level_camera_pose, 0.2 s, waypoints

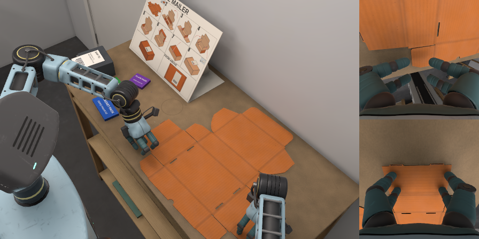R 221 1000 422, 0 100 0, -76 0 -65, 93, tips 19 -52 133, 19 57 132, -19 52 133, -19 -49 133. L -117 972 665, 23 93 -29, 59 -37 -72, 30, tips 19 23 109, 19 -23 109, -19 -23 109, -19 23 109. Base. Camera 1018, 0 77 64, 100 0 0
R555750356500600500424500435093t500500500i500500500m500500500r500500500 L471743416523593471559463428030t500500500i500500500m500500500r500500500 B500500500

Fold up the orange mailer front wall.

R556754356500600500424500435099t500496499i500501500m500506498r500491498 L471747415524593472560463429030i500501500m500501500
